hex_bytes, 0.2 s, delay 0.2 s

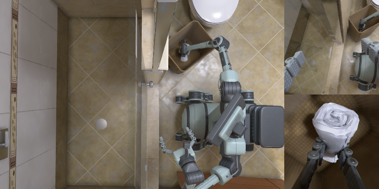R 292 2176 383, 15 99 8, 95 -12 -28, 22. L 112 1223 -164, -26 74 62, 94 4 34, 116. Camera 2293, -3 100 1, 100 3 0

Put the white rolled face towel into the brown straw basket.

7FC7EC8B980A8247EB761800800800800800800000
